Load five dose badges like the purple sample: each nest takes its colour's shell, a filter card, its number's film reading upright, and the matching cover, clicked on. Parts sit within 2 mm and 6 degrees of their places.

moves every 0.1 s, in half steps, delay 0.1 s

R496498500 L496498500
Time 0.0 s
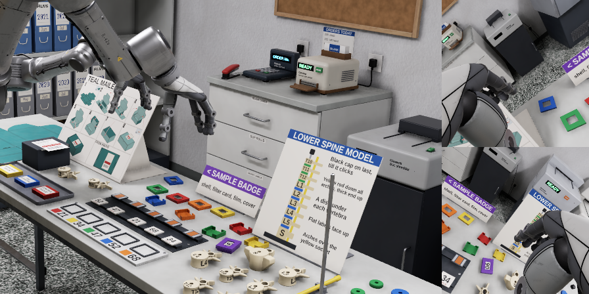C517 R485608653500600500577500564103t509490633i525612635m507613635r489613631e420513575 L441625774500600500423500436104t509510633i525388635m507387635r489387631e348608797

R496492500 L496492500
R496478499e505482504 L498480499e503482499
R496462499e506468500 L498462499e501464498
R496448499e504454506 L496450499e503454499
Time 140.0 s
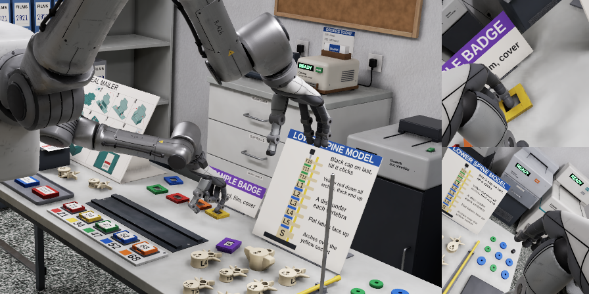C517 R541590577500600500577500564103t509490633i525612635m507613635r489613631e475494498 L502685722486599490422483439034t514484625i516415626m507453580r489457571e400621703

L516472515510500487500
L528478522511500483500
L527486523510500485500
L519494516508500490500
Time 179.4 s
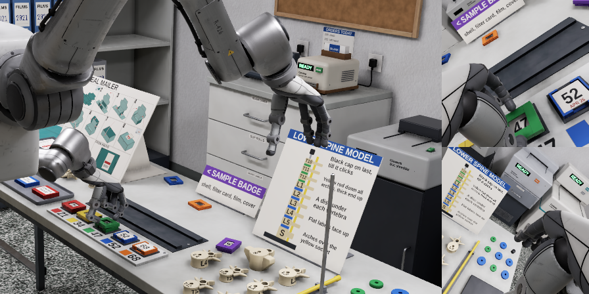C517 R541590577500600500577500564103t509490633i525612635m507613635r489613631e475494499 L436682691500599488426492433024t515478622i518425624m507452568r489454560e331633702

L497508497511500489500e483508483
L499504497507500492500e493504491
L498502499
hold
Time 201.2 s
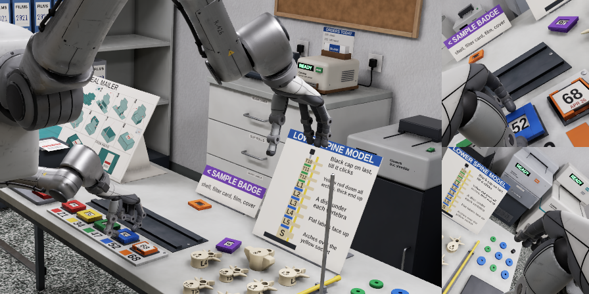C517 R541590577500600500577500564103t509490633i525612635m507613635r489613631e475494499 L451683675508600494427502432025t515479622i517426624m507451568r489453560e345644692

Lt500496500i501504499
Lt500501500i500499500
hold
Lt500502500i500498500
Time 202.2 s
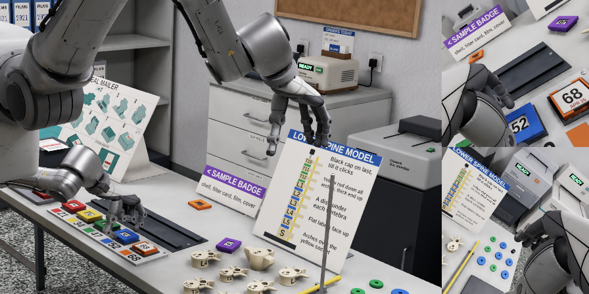C517 R541590577500600500577500564103t509490633i525612635m507613635r489613631e475494499 L451684675508600494427502432036t513486626i516417625m507452571r489454563e345644692

L497496501t500498499m500500505r500502505
L497492501
L499478504m500500502r500501502
L506468511t500500499
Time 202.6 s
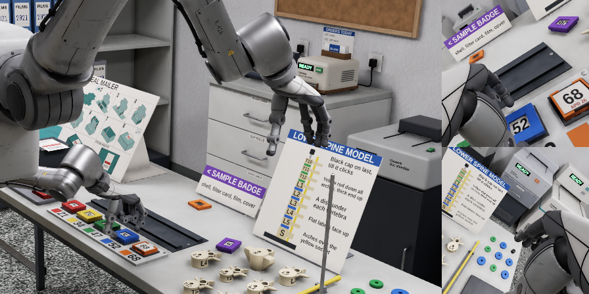C517 R541590577500600500577500564103t509490633i525612635m507613635r489613631e475494499 L451683675508600494427502432034t514484626i516414626m507453579r489456570e345644692

L525468540502502501500m500500501
L544474569501504503500e540468546
L555484586501504503500e544460552
L558492593503504503500e544462547
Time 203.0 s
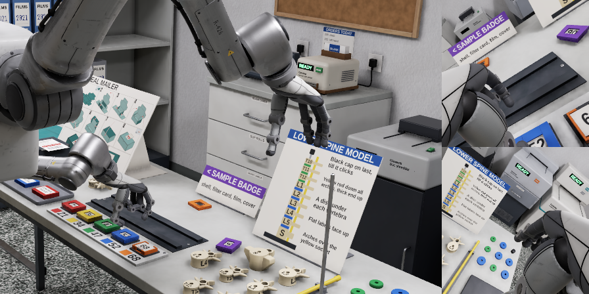C517 R540590577500600500577500564103t509490633i525612635m507613635r489613631e475494499 L456677683507600494426501433034t514484625i516414626m507453580r489457571e351640698

L558494593504506501500e544464541
L558496593504506501500e546464537
L558496595504506501500e550464532
L560498594504506501500e553464529
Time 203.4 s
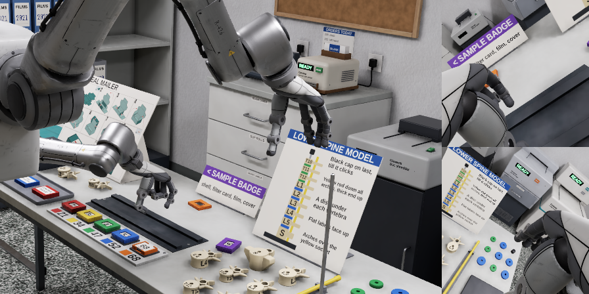C517 R541590577500600500577500564103t509490633i525612635m507613635r489613631e475494498 L468676701504600496424501435034t514484625i516414626m507453580r489457571e360632707

L560498594504506501500e557464524
L560498594504506501500e561464519
L558498593504504501500e563464516
L557498591504504501500
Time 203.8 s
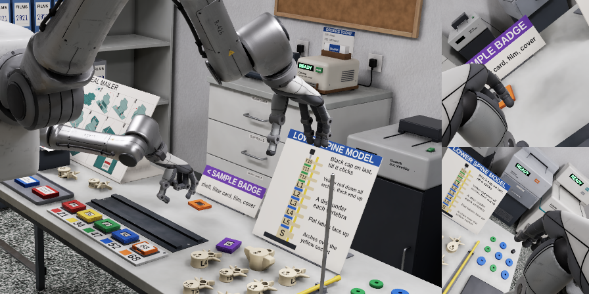C517 R541590577500600500577500564103t509490633i525612635m507613635r489613631e475494498 L481676721502600498421500439034t514484625i516414626m507453580r489457571e372624713

L551500580504504500500
L541504565504504500500
L526510544
L514514525
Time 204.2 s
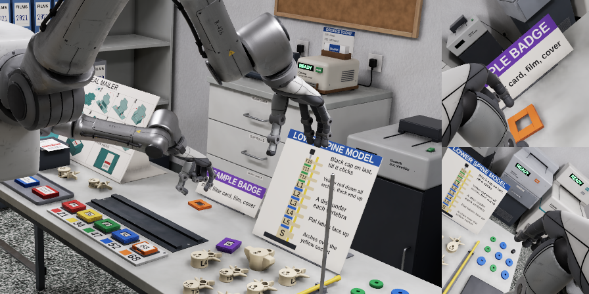C517 R541590577500600500577500564103t509490633i525612635m507613635r489613631e475494498 L494677741500600499419499442034t514484625i516414626m507453580r489457571e385617714

L503512510
L499504502
hold
hold
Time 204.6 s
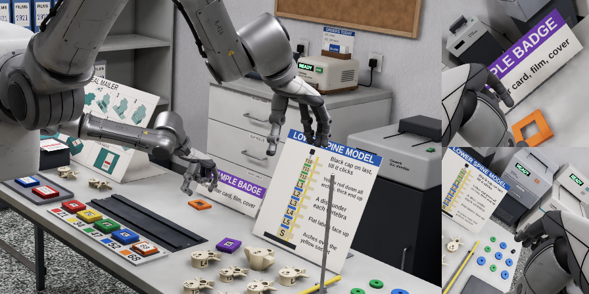C517 R541590577500600500577500564103t509490633i525612635m507613635r489613631e475494498 L496679744500600500418500442034t514484625i516414626m507453580r489457571e389617713

L496508499
L496518499
L499528497
L499534497
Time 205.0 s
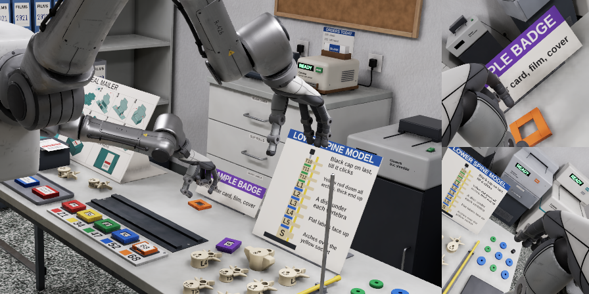C517 R541590577500600500577500564103t509490633i525612635m507613635r489613631e475494498 L496681744500600500418500442034t514484625i516414626m507453580r489457571e389618712

L496530499
L496518499
L497508501
hold
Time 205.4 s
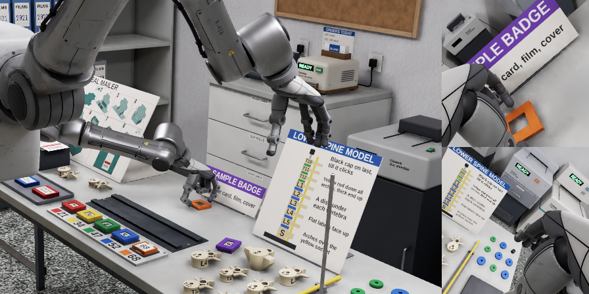C517 R541590577500600500577500564103t509490633i525612635m507613635r489613631e475494498 L496687744500600500418500442034t514484625i516414626m507453580r489457571e390620710

hold
hold
Lt501497497i500504497
L496498499t501495497i500505497
Lt501496498i501505498
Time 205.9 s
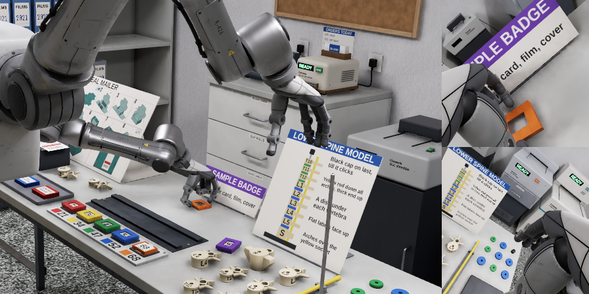C517 R541590577500600500577500564103t509490633i525612635m507613635r489613631e475494498 L496688744500600500418500442031t514482623i516417624m507453580r489457571e390620709

Li501505500
Lt500499500i500505500
Lt500498500i500505500
Lt500500501i499500500
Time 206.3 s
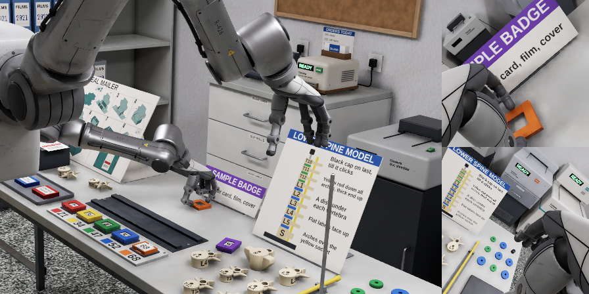C517 R541590577500600500577500564103t509490633i525612635m507613635r489613631e475494498 L496688744500600500418500442026t515480622i517422623m507453580r489457571e390620710

Lt500497500i501503499m500500499r500500499
Lt500496500i501504499m500500497r500500498
Lt500495499i501506499r500500497
L498496499t500495499m500500497r500500497
L498494499t500495499m500500497r500499497
L497488501
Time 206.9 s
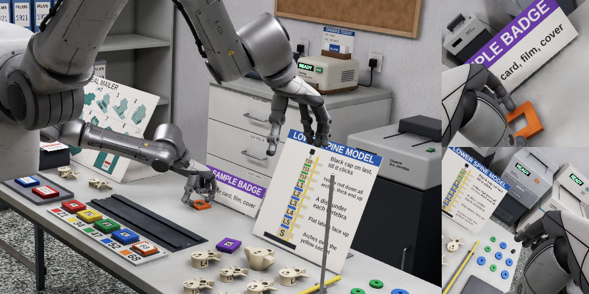C517 R541590577500600500577500564103t509490633i525612635m507613635r489613631e475494498 L496688744500600500418500442024t515479622i518425623m507453577r489457568e390620710

L497478501t500494499i500505499
L496464494498500499500t501493499i501506499m500500499r500500499
L491452484t501492499i501507498m500499498r500500498e488482519
L485452462497498501500t500491498i501509497m500499498
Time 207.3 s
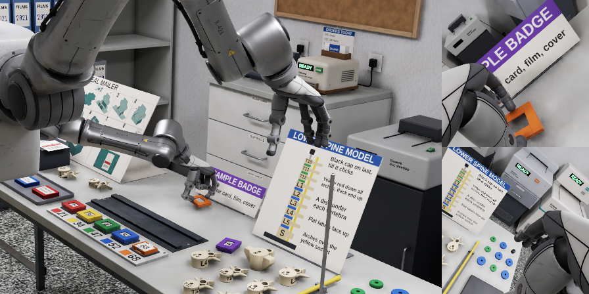C517 R541590577500600500577500564103t509490633i525612635m507613635r489613631e475494498 L496683743500600500419500442023t515478622i517424624m507453575r489456566e389619711

L473460436
L467476414497496503500t501490498i502511496m500500498r500499498
L464488405496496505500t501489498i502512496m500500497
L464496400496496505500t501488498r500499498
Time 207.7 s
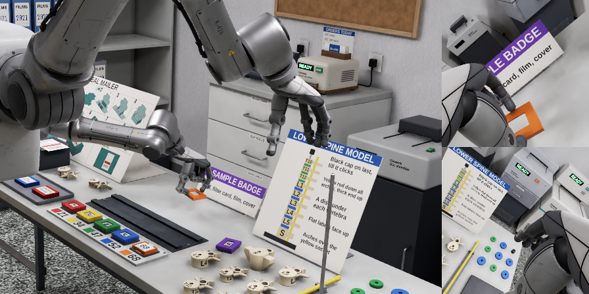C517 R541590577500600500577500564103t509490633i525612635m507613635r489613631e475494498 L492675734500600499419499441024t515478622i517424624m507452573r489456564e382620713

L464500400495496502500t501487497i502513495m500500498r500499498e481526484
L464500400495496502500t501487497m500499498e483526483
L462500399494496504500t501487497e489528479
L462500398496496505500t501487497r500500499e494532472
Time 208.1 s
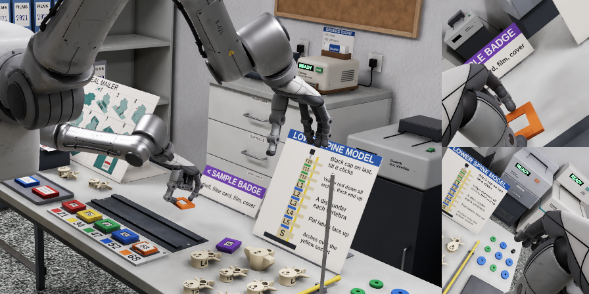C517 R541590577500600500577500564103t509490633i525612635m507613635r489613631e475494498 L484675710498600496422496438024t515478623i517425624m507452569r489454561e376626710

L462500399496496505500t501487497m500500499e497532469
L462502398494496504500t501487497e500532468
L462502399494496504500t501487497
L464500400497496503500t501487497
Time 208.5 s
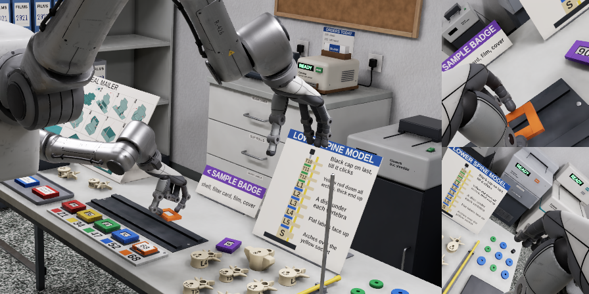C517 R541590577500600500577500564103t509490633i525612635m507613635r489613631e475494498 L476675689496600493424492436024t515478623i518425624m507451568r489454560e374633704

L465500403497496503500t501487497
L467504408t501487497
L470506422497498503500t501487497e507524466
L477510444t501487497
